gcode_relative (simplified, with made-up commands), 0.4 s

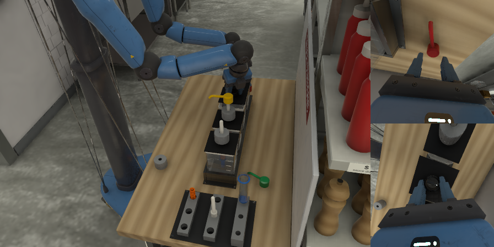R 498 -25 190, -17 30 -94, 87 50 0, 37. L 523 258 55, 34 3 -94, -8 100 0, 46. Base. Camera 656 -1042 920, -26 71 -65, 96 26 -10

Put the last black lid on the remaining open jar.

T1 G91 G1 X-1.9 Y0.8 Z-16.2 A-0.3 B-0.1 C0.0 S22.9
